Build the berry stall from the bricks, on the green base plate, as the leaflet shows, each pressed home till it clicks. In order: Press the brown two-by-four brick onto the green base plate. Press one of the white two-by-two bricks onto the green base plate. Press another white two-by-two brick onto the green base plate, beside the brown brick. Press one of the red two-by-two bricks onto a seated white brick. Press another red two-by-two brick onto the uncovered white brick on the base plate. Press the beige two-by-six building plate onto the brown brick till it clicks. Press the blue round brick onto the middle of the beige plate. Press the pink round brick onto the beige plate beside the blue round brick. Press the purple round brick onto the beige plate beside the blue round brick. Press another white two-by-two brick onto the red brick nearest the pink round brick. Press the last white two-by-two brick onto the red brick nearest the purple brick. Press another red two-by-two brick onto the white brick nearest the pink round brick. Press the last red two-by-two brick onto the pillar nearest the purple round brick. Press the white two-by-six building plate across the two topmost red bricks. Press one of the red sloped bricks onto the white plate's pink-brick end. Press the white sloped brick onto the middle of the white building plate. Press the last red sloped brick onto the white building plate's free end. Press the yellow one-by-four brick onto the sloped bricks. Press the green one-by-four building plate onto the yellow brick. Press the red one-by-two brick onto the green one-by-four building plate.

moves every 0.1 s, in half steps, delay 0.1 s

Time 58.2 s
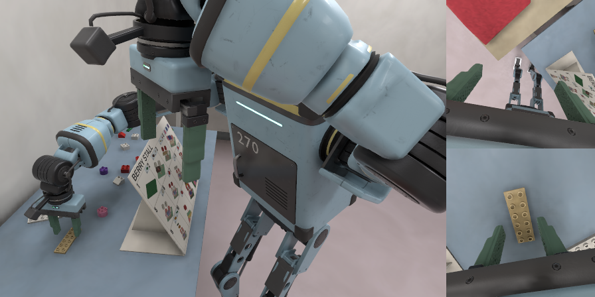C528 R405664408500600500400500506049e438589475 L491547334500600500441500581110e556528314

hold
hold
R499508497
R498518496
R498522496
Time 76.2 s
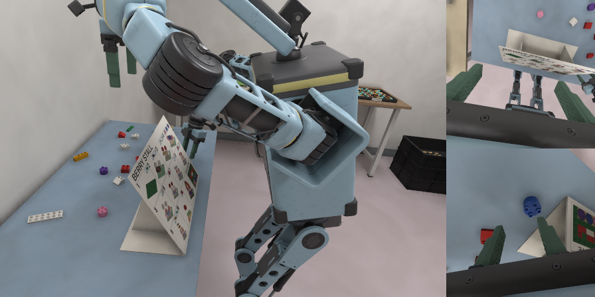C528 R483656520482597483569500428049e519568592 L452548417500600500502500600110e492528362

R507516483496468502500
R505516490498472502500
R503516494498478502500
R502510498498488500500
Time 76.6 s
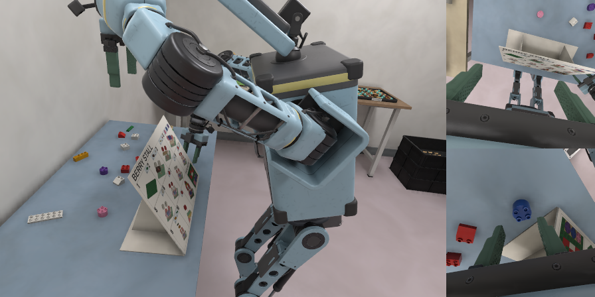C528 R484659516485596477584500445049e517569591 L452547417500600500502500600110e492528362

hold
hold
R506506503
R510514505
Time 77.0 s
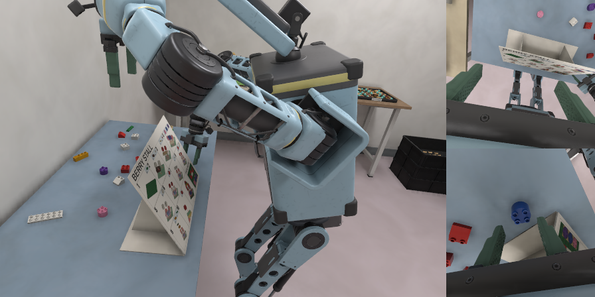C528 R484660516486596476586500448049e517569591 L452547417500600500502500600110e492528362

R508516505
R502514502
R500520500
R500526500
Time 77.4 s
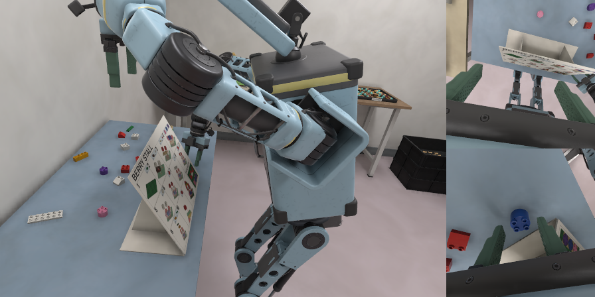C528 R486664517486596476585500448049e517571591 L452547417500600500502500600110e492528362

R500520500
R500510500
hold
hold
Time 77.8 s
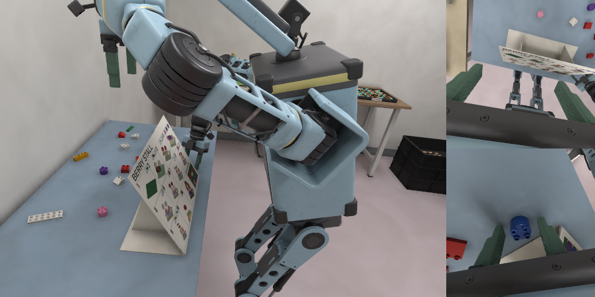C528 R486668517486596476585500448049e517573590 L452547417500600500502500600110e492528362

R500500500500500500460
R500500500500500500460
R500500500500500500460
R500500500500500500467
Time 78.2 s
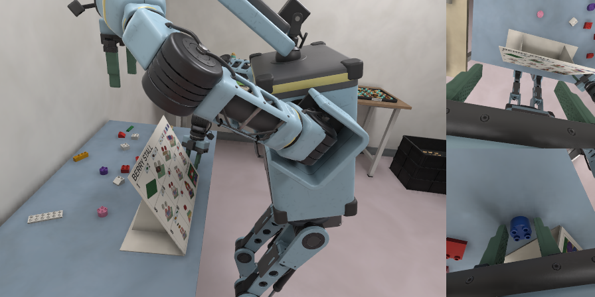C528 R486668517486596476585500448031e517573590 L452547417500600500502500600110e492528362

hold
hold
R500488500
R498476500
R496472504500508500500
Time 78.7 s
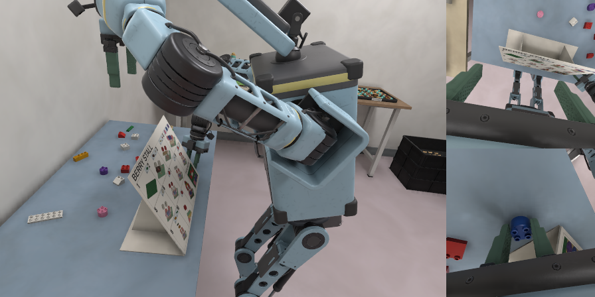C528 R486666517485596476585500448030e517571591 L452547417500600500502500600110e492528362

R495474510500520500500
R490474521500530500500
R485476531500534500500e521486512
R479480538500536500500e523486514
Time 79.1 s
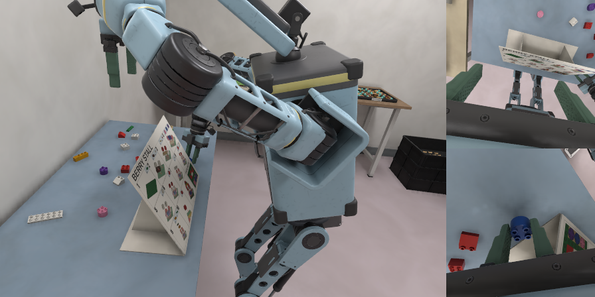C528 R484660520482596479576500434030e522569594 L452547417500600500502500600110e492528362

R478482542500538500500
R478488544500538500500
R476490544500538500500
R476492546502536500500
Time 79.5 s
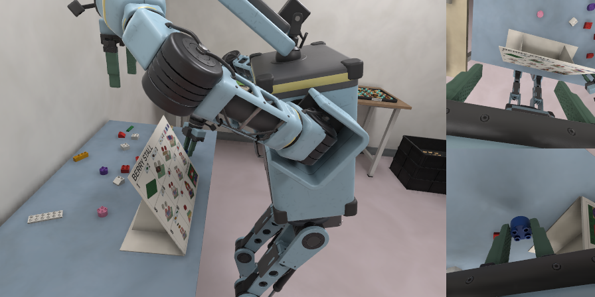C528 R479657530476596485554500416030e528568597 L452547417500600500502500600110e492528362

R478492546500536500500
R478494546500538500500
R478494546500538500500
R478494544500536500500
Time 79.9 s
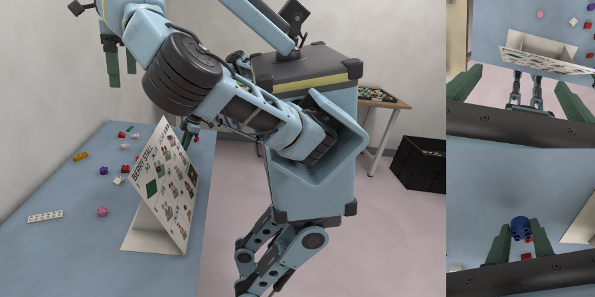C528 R474655540473596492528500404030e532568599 L452547417500600500502500600110e492528362

R478496546500538500500
R478496546500538500500
R478494546500536500500
R478494546500536500500e500492500
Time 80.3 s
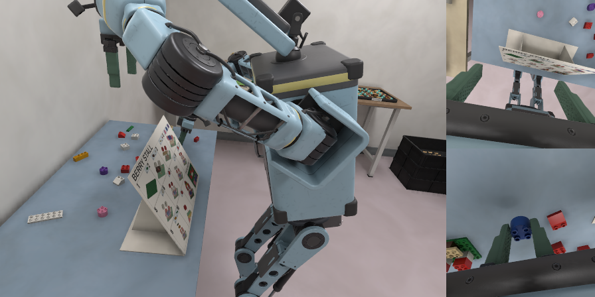C528 R470654550472596500500500400030e534568599 L452547417500600500502500600110e492528362

R478494546500538500500
R478494546500538500500
R480494546500536500500
R480496546500536500500
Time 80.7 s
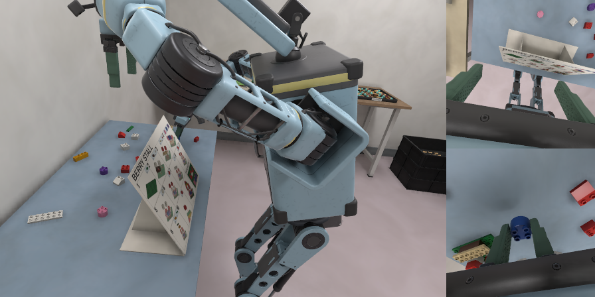C528 R465652560473596507471500404030e534567599 L452547417500600500502500600110e492528362

R480494546502538500500
R480494546502538500500
R480496546500536500500
R480494544500536500500
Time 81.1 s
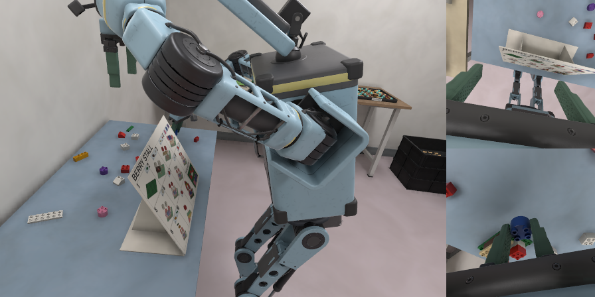C528 R461651570477596515446500416030e533567599 L452547417500600500502500600110e492528362

R480494544500538500500
R480494546500538500500
R480496546500536500500
R480496546500536500500e481494492
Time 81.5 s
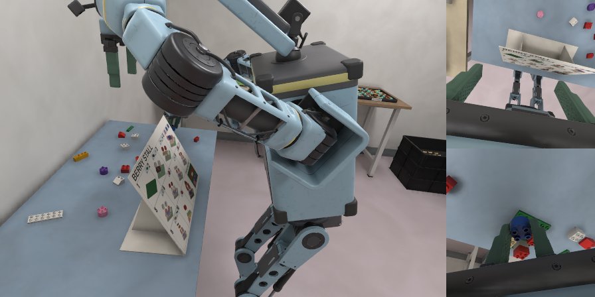C528 R457650580482596521424500435030e530567598 L452547417500600500502500600110e492528362

R480498544500538500500
R479500542500538502500
R483504542500536500500
R485506537500536500500
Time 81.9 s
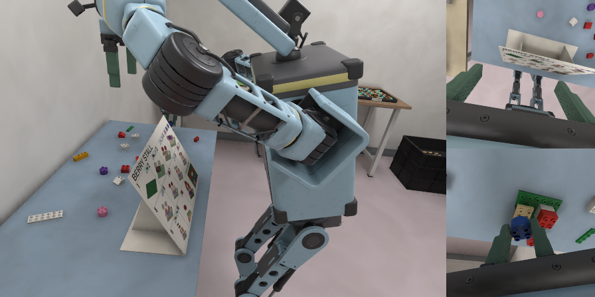C528 R452650590488596525409500459030e525567596 L452547417500600500502500600110e492528362

R487508533500536500500
R490514525500538500500
R494516519500536500500
R495516512502530500500
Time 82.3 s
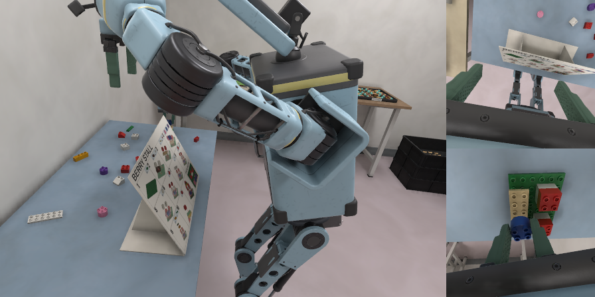C528 R450652597496596527401500486030e520569593 L452547417500600500502500600110e492528362

R499516506500524500500
R500510502500514500500
hold
hold
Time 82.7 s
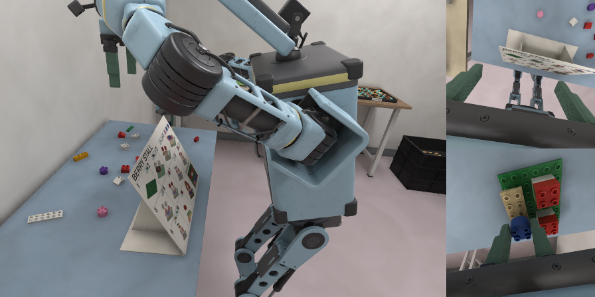C528 R450655598500596528400500501030e518570591 L452547417500600500502500600110e492527362

hold
R502510500
R504518500
R502518500502500500500
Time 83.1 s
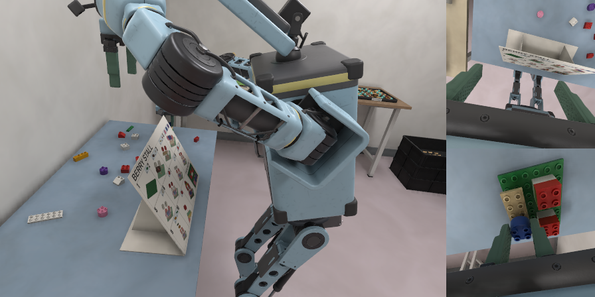C528 R450657598501596528400500501030e518571591 L452547417500600500502500600110e492528362

R500514498
R500512498
R500514500
R500518500
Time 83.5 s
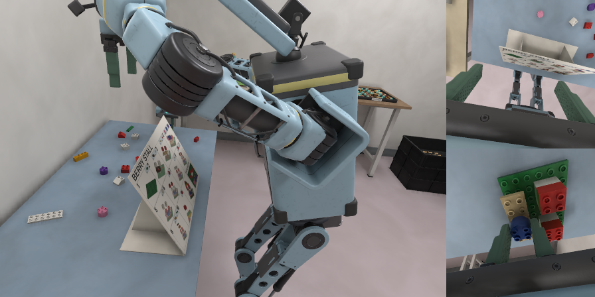C528 R450659598500596529400500501030e517572590 L452547417500600500502500600110e492527362

R500522500
hold
hold
hold
hold
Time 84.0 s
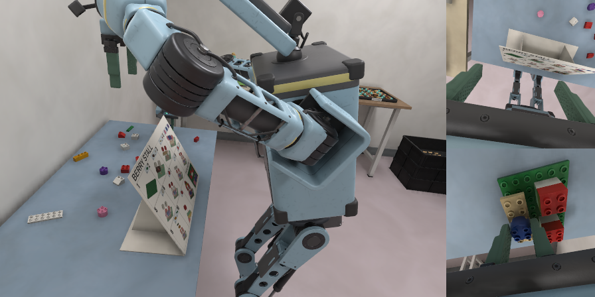C528 R450659598501596529400500501030e517572590 L452548416500600500502500600110e492528362

R502510500
R502502500498500500514
R500500500
R500498500
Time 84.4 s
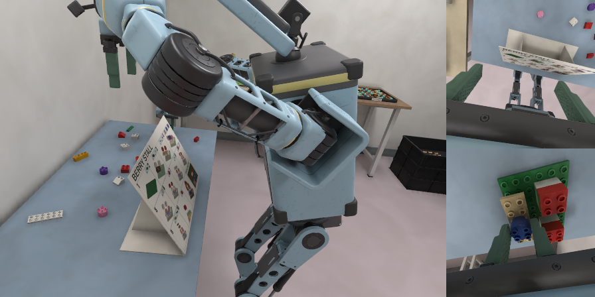C528 R450660598501596529400500501044e517572591 L452548417500600500502500600110e492528362

hold
R502496500
R500482502
R502468498498500500500e506478505
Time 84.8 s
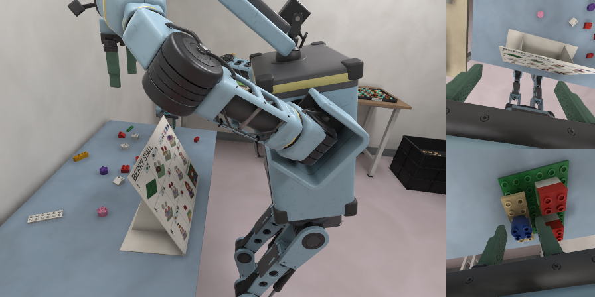C528 R450658598500596529400500501044e518571591 L452547417500600500502500600110e492527362

R512470475490500499500e515478511
R524482454482500500500
R531490443476500500500
R527486441470500501500
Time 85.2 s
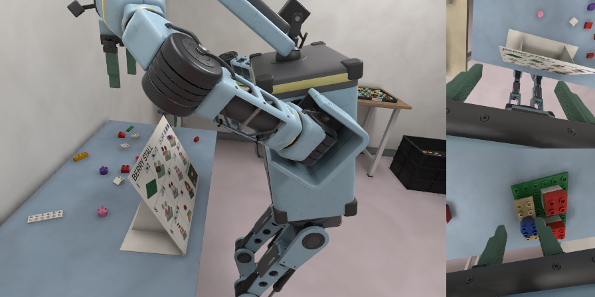C528 R454653589500599517400500501044e523568594 L452547417500600500502500600110e492528362

R524490450470500501500
R519494464478500500500
R510498479488500499500
R503500492
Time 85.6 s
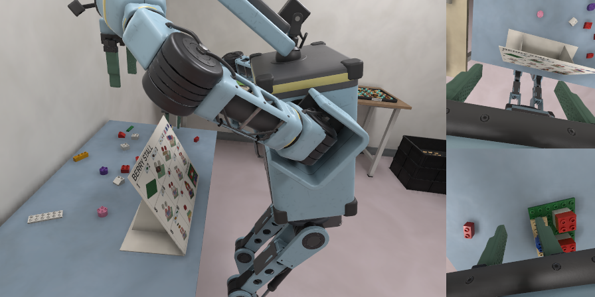C528 R458651581500600501400500501044e528568597 L452547417500600500502500600110e492528362

hold
hold
B503502500
B510508500
B519516500
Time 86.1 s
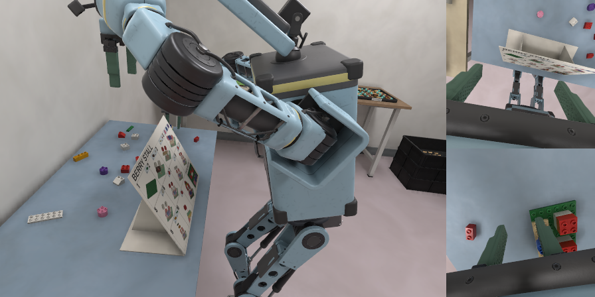C528 R458651581500600500400500501044e526568596 L452547417500600500502500600110e490527361

B527523500
B533528499
R498500498500500500500 B536530499
B534529499
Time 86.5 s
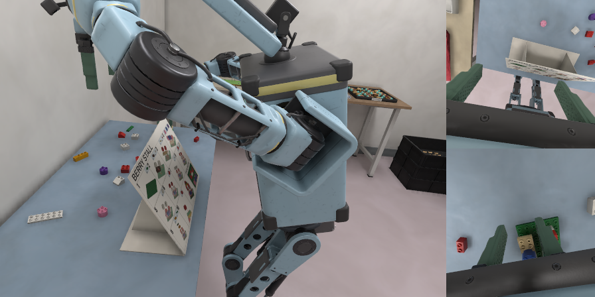C528 R445651571500600500400500501044e512568585 L438547406500600500502500600110e476528350

B529525500
R502500502 B522518500
B512510500
hold
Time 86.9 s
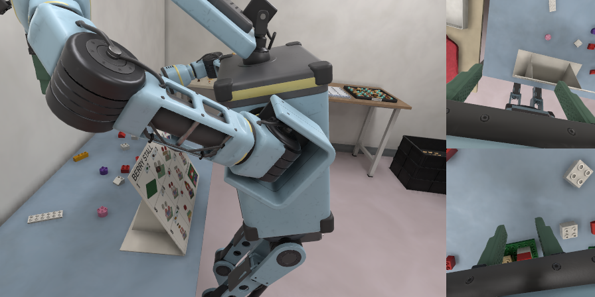C528 R432651561500600500400500501044e502568577 L425548396500600500502500600110e465528342

hold
hold
hold
hold
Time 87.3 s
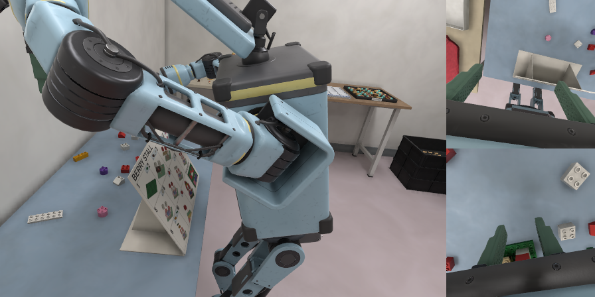C528 R433651562500600500400500501044e503568577 L427547397500600500502500600110e466527342

hold
hold
hold
R487484489500510500500
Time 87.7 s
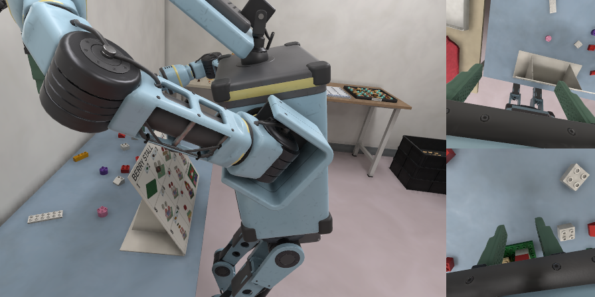C528 R433651561500600500400500501044e502568577 L426547397500600500502500600110e465528342

R472468474500520500506
R450470454500528500500
R436482439500534500500
R426494432500536500500
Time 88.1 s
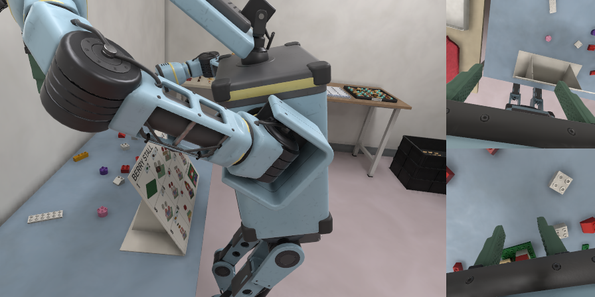C528 R425646554500600500402500518050e493567572 L426547397500600500502500600110e465528342

R424500430500536500500
R425504428500536500500
R425506428500538500500
R425506428500538500500
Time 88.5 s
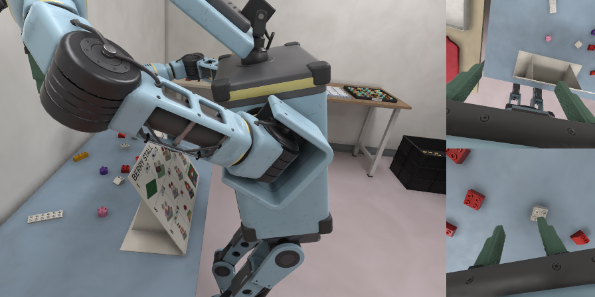C528 R408646539500600500410500544050e476570558 L426547397500600500502500600110e465528342

R427506428500536502500
R433508424500536502500
R438506417500536500500
R450506412500536500500
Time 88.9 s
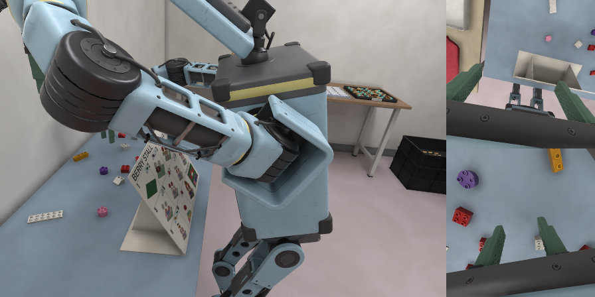C528 R392647523500600500427500568050e463573537 L426547397500600500502500600110e465528342

R462508407500536502500
R477508402500536502500
R491506400500536500500
R507508401500536500500e490496451
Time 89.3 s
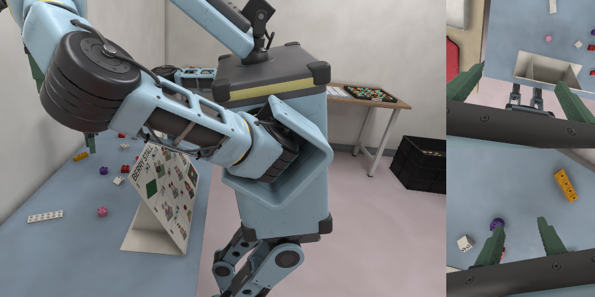C528 R385649502500600500448500585050e457576519 L426547397500600500502500600110e465528342

R521508400500538502500
R534506405500538500500
R542506408498536500500
R551506413498536500500
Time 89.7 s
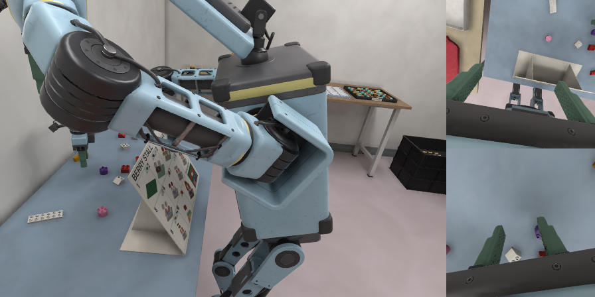C528 R390650480500600500474500597050e456574514 L426547397500600500502500600110e465528342

R557506415500538500500
R561506416500538500500
R561506416498538498500
R561508416498538498500
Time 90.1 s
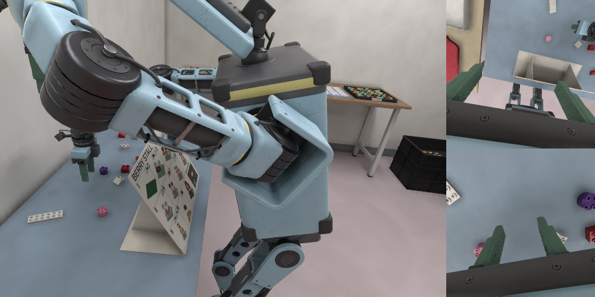C528 R403652461500600500501500600050e455573511 L426547397500600500502500600110e465528342

R559512417500536500500
R556518425500536500500
R550524433500536498500
R536532451500532498500
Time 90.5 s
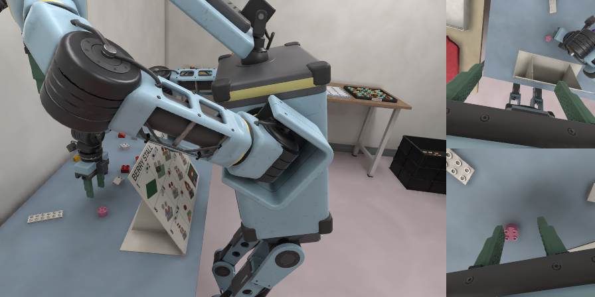C528 R415655444500600500529500596050e455574502 L426547397500600500502500600110e465528342

R519532470498524500500
R509520487498514500500
R502506498500504500500
hold
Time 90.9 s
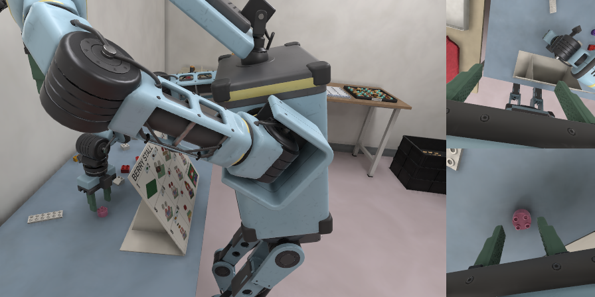C528 R419660438500600500543500590050e455577499 L426547397500600500502500600110e465528342

hold
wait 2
R500500502
hold
R500500502
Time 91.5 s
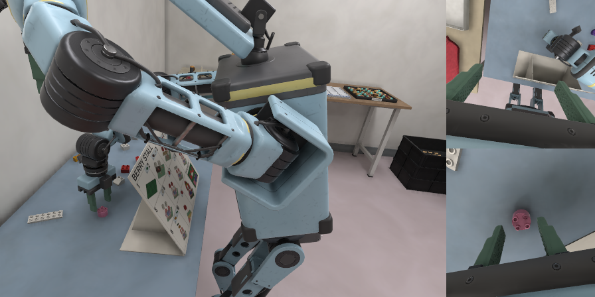C528 R419660438500600500543500590050e455577500 L426547397500600500502500600110e465528342

hold
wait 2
R502514500
R502526500
R502532500
